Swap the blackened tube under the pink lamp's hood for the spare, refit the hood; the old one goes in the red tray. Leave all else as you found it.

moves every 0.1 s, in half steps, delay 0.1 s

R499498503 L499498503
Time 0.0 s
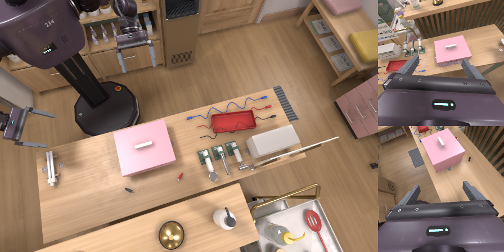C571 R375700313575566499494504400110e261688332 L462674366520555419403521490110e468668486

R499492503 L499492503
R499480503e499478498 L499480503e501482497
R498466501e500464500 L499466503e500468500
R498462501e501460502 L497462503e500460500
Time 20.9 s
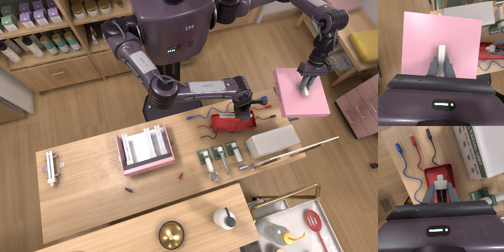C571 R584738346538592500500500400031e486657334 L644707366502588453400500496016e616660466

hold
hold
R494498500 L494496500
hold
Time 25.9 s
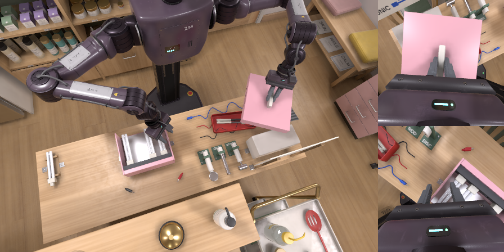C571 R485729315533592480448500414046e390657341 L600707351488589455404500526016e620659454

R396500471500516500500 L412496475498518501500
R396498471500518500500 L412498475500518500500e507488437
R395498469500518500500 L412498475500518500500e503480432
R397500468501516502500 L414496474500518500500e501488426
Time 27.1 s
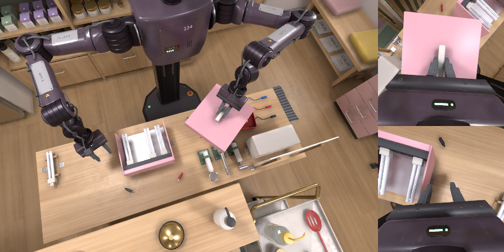C571 R417731293524592470420501440046e368664381 L543707333471589463422500562016e617654408

R401512473498514501500e500504500 L482496499
R401512473499516503500
R398514472501518502500
R400514471500516500500
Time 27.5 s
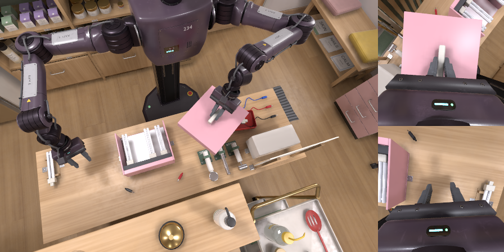C571 R394734286520592467413501450046e368664382 L538707331470588464424501565016e615653404

R400514471498516501500
R398516472499516503500
R400514471499516503500
R408512474500516500500
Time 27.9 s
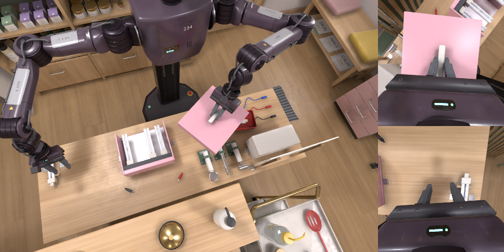C571 R371738279515593465408501461046e369662377 L538707331470588464424501565016e615653404

R425510480500514500500
R449506486499508503500
R479500496499504503500
R496496501
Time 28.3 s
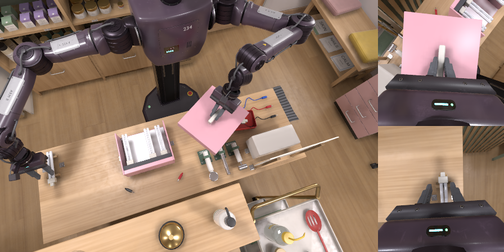C571 R354741274512593464405501470046e372662368 L538707331470588464424501565016e615653404

L501496504
hold
hold
hold
R506498504 L503498503
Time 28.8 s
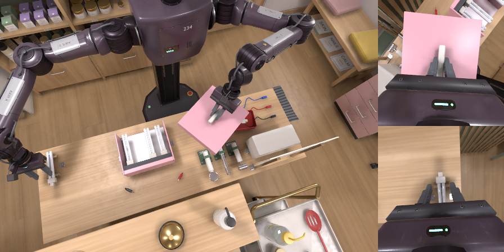C571 R354741274511593464405500470046e372662368 L538707331470588464424501565016e615653404

L506498504
hold
hold
hold
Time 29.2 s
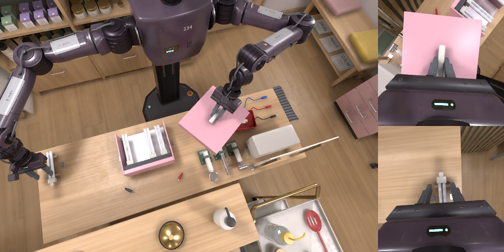C571 R354741274511593464405500470046e372662368 L538707331470588464424501565016e615654404

R504516494
R506536487
R506548487500502500500
R503550490
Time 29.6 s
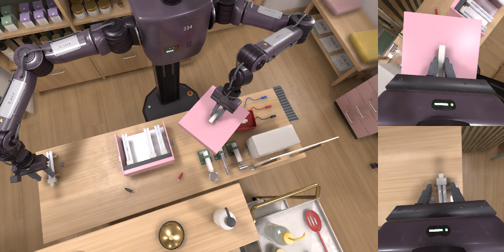C571 R355745272511593464405500470046e373662366 L538707331470588464424501565016e615654404

R503542497
R501532502
R501516504
hold
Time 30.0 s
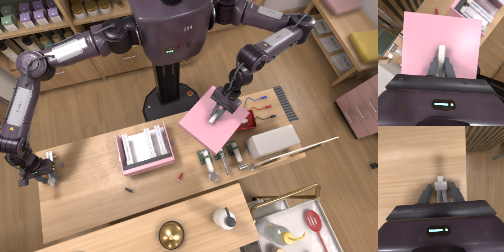C571 R355755270511593464404500471046e374663362 L538707331470588464424501565016e615654404

hold
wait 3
R501496504500500500460
R501496504500500500460
R501498504500500500460
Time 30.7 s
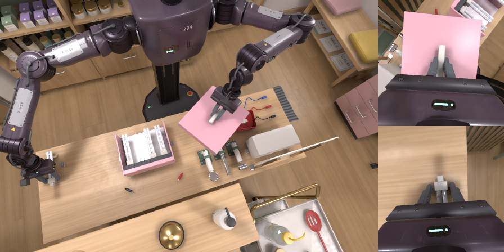C571 R355756271511593464404500471046e374663362 L538707331470588464424501565016e615654404

hold
R501498502500500500460
hold
R501484504
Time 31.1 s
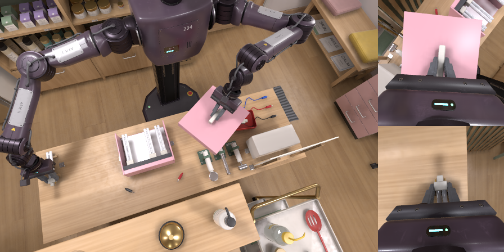C571 R355756270511593464404500471031e375663362 L538707331470588464424501565016e615654404

R501464504
R501440504
R501418504
R512408508
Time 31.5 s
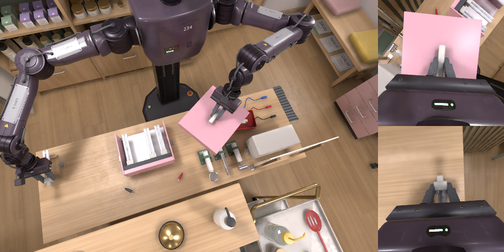C571 R355746271511593464404500471031e374662364 L538707331470588464424501565016e615654404

R536410514
R562430520
R584458527
R598482530
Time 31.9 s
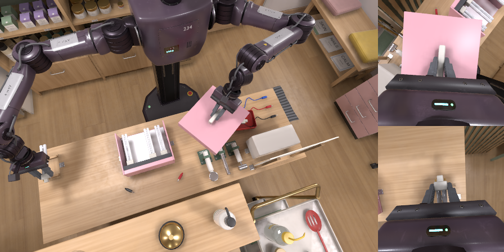C571 R365730273511593464404500471031e371661370 L538707331470588464424501565016e615654404

R603492532
R603494532e497506520
R601494533e498508512
R603496532e500506504 Le499500496
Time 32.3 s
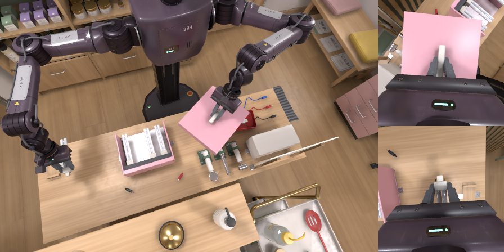C571 R387728280511593464404500471031e369662378 L538707331470588464424501565016e615654404

R601496533e501502497
R601494533
R604496534
R603496532
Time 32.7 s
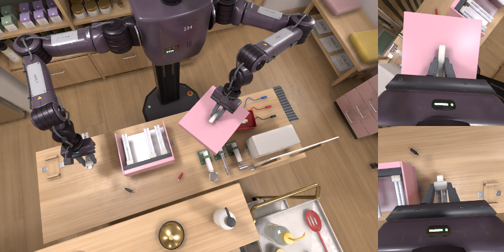C571 R409728287511593464404500471031e369662378 L538707331470588464424501565016e615654404

R603496532
R601494533
R601494533
R601496533
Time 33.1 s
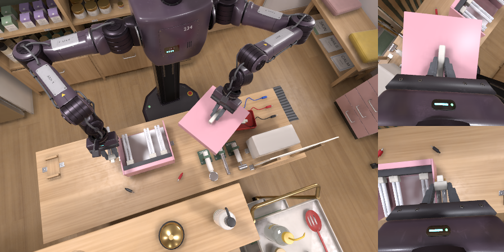C571 R432727293511593464404500471031e371661371 L538707331470588464424501565016e615654404

R603496532
R590508526e539492431
R569530517e533492444 Le501496502
R544550508
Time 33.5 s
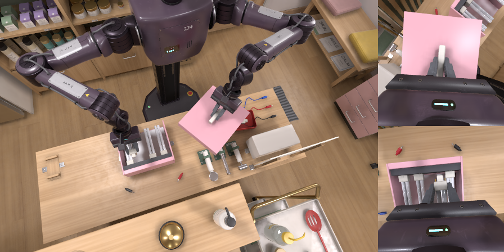C571 R452729299511593464404500471031e377660356 L538707331470588464424501565016e615653404

R519556499
R505554496
R501544493 L499496503
R502526495
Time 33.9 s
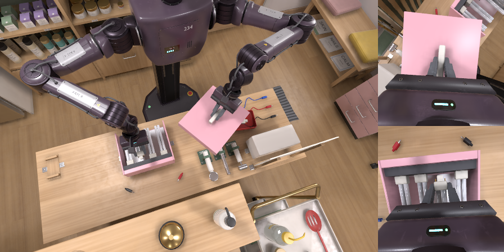C571 R456741298511593464404500471031e381661351 L538707331470588464424501565016e615653404

R502510499
hold
hold
hold
hold
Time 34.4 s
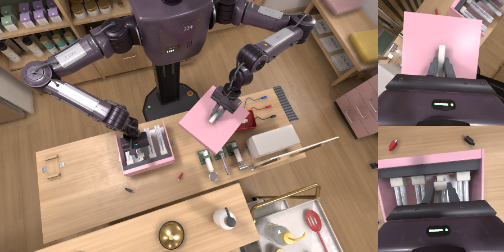C571 R456743297511593464404500471031e382662350 L538707331470588464424501565016e615653404

hold
R501498502
R502498499
R502498495
R501498493
R503498492
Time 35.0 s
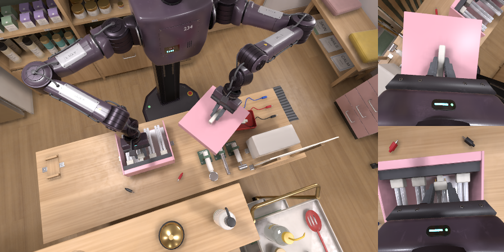C571 R457744296511593464404500471031e382662349 L538707331470588464424501565016e615653404

R504498494
R504498494
R503498492
R503498492
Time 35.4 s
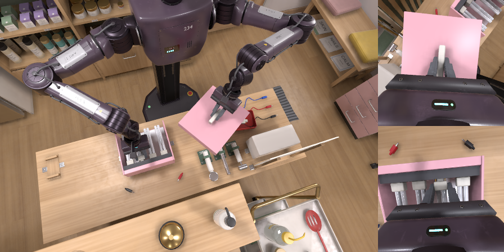C571 R457744294511593464404500471031e383662348 L538707331470588464424501565016e615653404

R504496494
R503496492497502499500
R504496488
R505496485497500499500
